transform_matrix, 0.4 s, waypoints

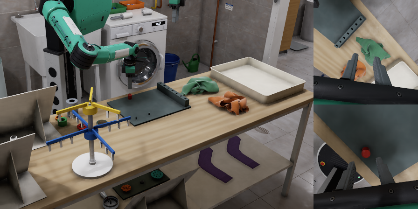R 417 -56 95, 0 0 -100, 58 -81 0, 42. L 547 189 429, 0 0 -100, -18 98 0, 31. Base. Camera 1459 -1650 1017, -42 77 -48, 87 50 4
right matrix: 0.813 0.583 0.003 0.417 0.583 -0.813 -0.002 -0.056 0.001 0.003 -1.000 0.095; gripper: 0.042
left matrix: -0.984 -0.179 0.000 0.547 -0.179 0.984 0.002 0.189 0.000 0.003 -1.000 0.429; gripper: 0.031
base: 0.000 0.000 0.000

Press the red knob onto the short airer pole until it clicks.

right matrix: 0.813 0.583 0.003 0.418 0.583 -0.813 -0.002 -0.056 0.001 0.003 -1.000 0.042
left matrix: -0.984 -0.179 -0.001 0.547 -0.179 0.984 0.004 0.189 0.000 0.004 -1.000 0.429
